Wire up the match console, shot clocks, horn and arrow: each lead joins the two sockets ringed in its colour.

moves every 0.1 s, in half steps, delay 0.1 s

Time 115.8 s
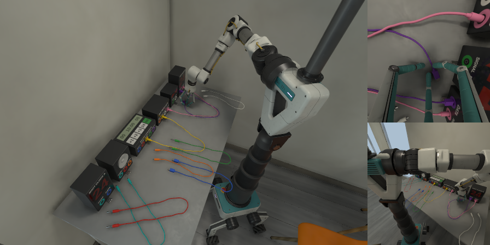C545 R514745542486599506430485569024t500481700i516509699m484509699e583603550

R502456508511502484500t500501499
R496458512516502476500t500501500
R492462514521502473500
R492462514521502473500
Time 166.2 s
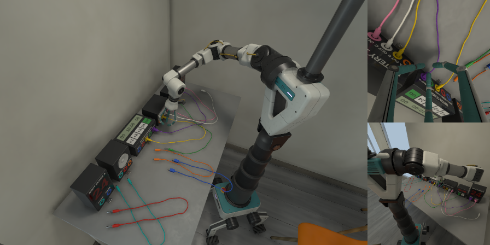C545 R479729468478597496496495400024t500481700i516509700m484509700e553636534

R478510385493476500500
R478510385493476500500
R478510385494476501500
R479510391494478501500
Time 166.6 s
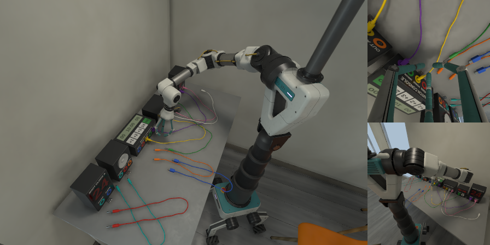C545 R475732447479597488511490401024t500481700i516509700m484509700e545646523

R481508402494480501500
R486506427496484500500
R491502450497488499500
R496500474498494501500
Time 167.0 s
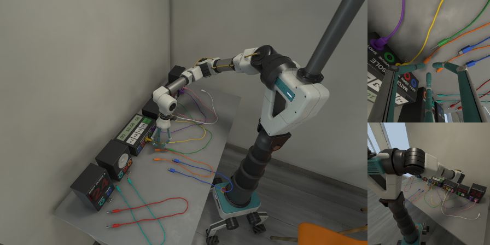C545 R471733432481597483521487403024t500481700i516509700m484509700e539652514

R500498488
R502498496
hold
hold
hold
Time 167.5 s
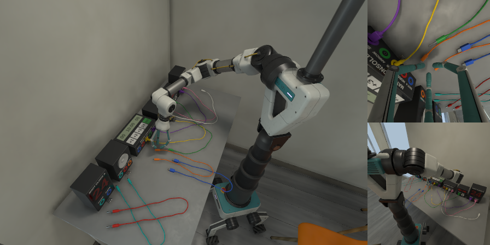C545 R471733431481597483522487403024t500481700i516509700m484509700e538652514

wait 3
R505512501509500492500
R507528503517500485500
R507542503525500480500
R508544505527502479500
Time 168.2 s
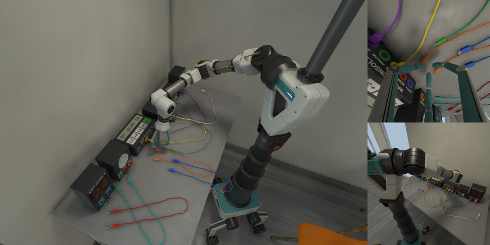C545 R472737432486598489522492403024t500481700i516509700m484509700e535654508

R509544504521500485500
R507540503
R505532501503500498500
R502522499
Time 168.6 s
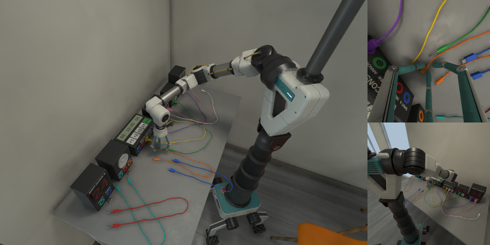C545 R474744433495600500521501402024t500481700i516509700m484509700e532656502

R502512499
hold
hold
Rt500503500i497499500m503498500
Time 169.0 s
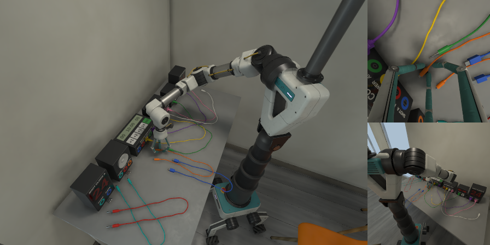C545 R473748433495600500521501402024t500481700i516509700m484509700e532658501

R502498499t500506500i495498500m505497500
R502500499i495497500
Rt500506500i496497500m505497500
Rt500501500i495497500m501499500
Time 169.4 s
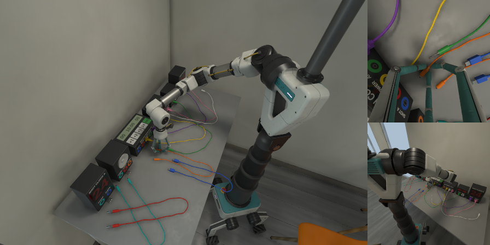C545 R473748433495600500521501402014t500486700i512507700m488507700e532658501

Ri495497500
Ri495497499
Ri495497499
Ri495497500
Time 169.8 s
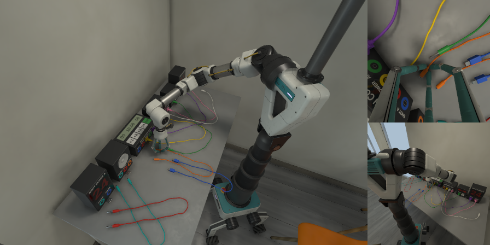C545 R474748433495600500521501402011t500486700i507504700m489507700e532658501

hold
Rt500504498i497498498m504497498
Rt500511496i490494495m513493495
Rt500517494i483489491m519489492
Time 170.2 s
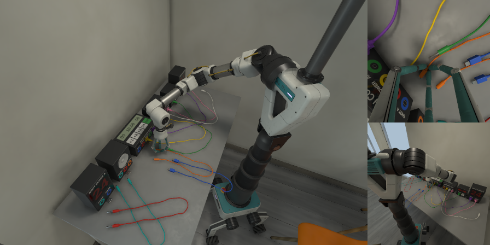C545 R473748433495600500521501402007t500487699i504504699m490506699e532658501

Rt500513496i487491494m513491495
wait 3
R503498498
hold
hold
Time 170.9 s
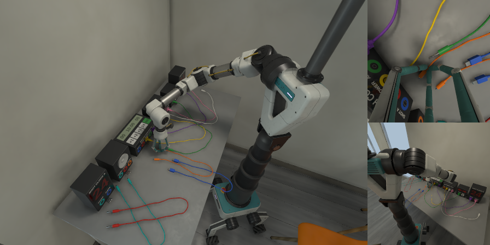C545 R474748433495600500521501402002t500489699i504504699m495504698e532658501

R502498499
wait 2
R502486499t500517493i480487489m517489491
R502470499500502500500t500522491i474483486m523486488
R503446501501508502500i473483485
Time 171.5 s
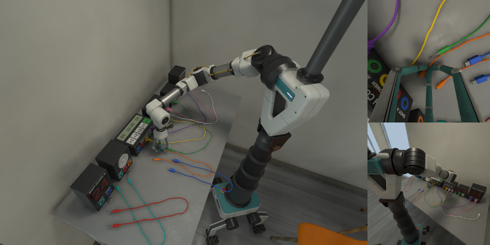C545 R473746433495600500521501402001t500490699i504503699m496504697e532657502

R507428508501514502500t500522491m522486488
R519428535501518502500
R534440568500522500500
R547460593500522500500
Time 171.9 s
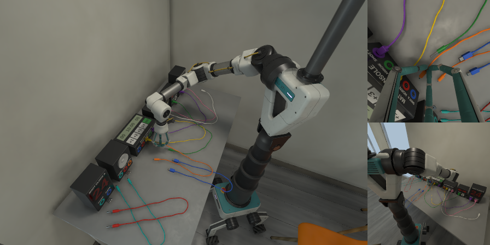C545 R476735439494600501510501401000t500490698i504503699m497503697e534652509

R552472602500522500500e555452593
R554482605500520500500
R552482606501522502500
R552482606501522502500
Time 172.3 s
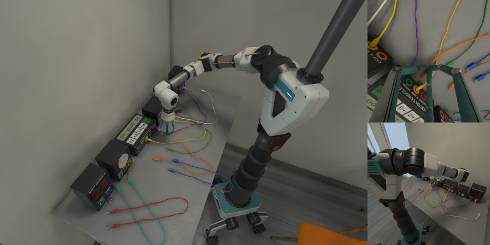C545 R484731456493600501499501400000t500490698i504503699m497503697e542646522

R551484605501522502500
R534498601500522500500
R513514592500524500500
R482536571500522500500
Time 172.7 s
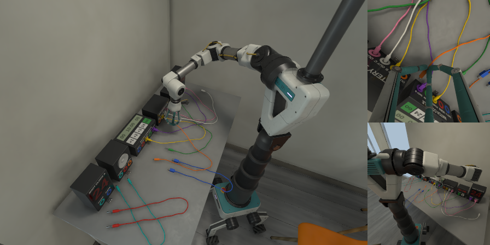C545 R491730477492600502483501402000t500490698i504503699m497503697e555633537

R460550547500518500500
R454550525501512502500
R464542514501508502500
R481524507
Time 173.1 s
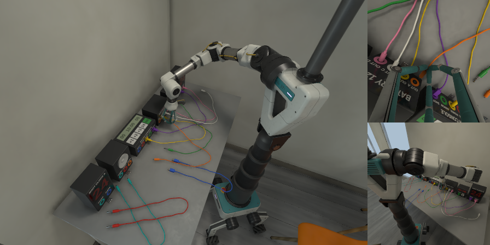C545 R484739484493600503474501404000t500490698i504503699m497503697e554637535

hold
hold
hold
hold
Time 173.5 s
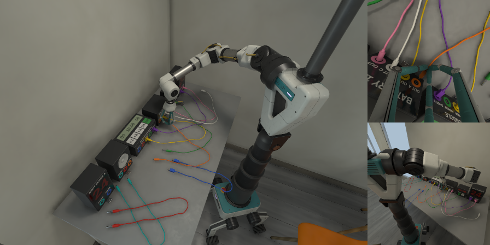C545 R483741484492600503473501404000t500490698i504503699m497503697e554638534

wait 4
R493498500502502503500
R485500502504502507500
R481500504503502510500
R484500505
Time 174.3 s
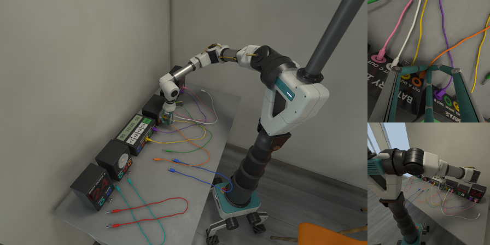C545 R481741485490599505472502404000t500490698i504503699m497503697e554638534

R489498504
R489498504
R490496503
R490496503
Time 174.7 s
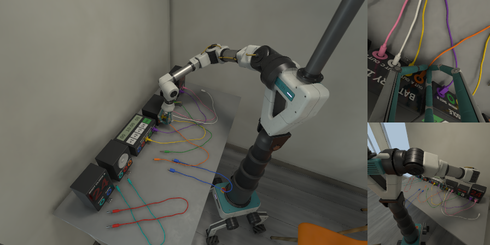C545 R478742486488599505472501404000t500490698i504503699m497503697e553639533

R492496502t500525489i469481482m525484486
Rt500528487i466479479m529482483
Rt500531486i462477476m532480480
hold
